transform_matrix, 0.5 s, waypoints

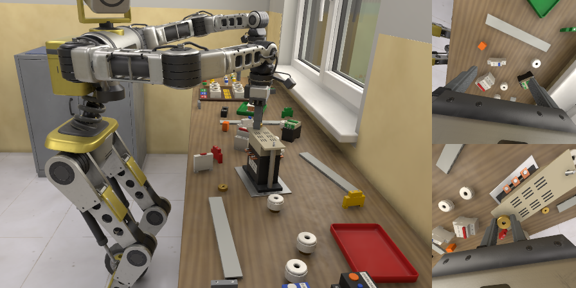R 521 -92 158, 0 0 -100, -15 -99 0, 27. L 506 249 225, 0 0 -100, 95 31 0, 110. Base. Camera 480 -1080 502, -8 92 -39, 99 10 3
right matrix: 0.989 -0.147 0.000 0.521 -0.147 -0.989 0.001 -0.092 0.000 -0.001 -1.000 0.158; gripper: 0.027
left matrix: -0.313 0.950 -0.002 0.506 0.950 0.313 0.002 0.249 0.003 -0.002 -1.000 0.225; gripper: 0.110
base: 0.000 0.000 0.000

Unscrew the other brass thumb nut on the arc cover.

right matrix: 0.798 0.603 -0.001 0.520 0.603 -0.798 0.001 -0.092 0.000 -0.001 -1.000 0.157; gripper: 0.042
left matrix: -0.313 0.950 0.001 0.505 0.950 0.313 0.001 0.250 0.000 0.001 -1.000 0.225
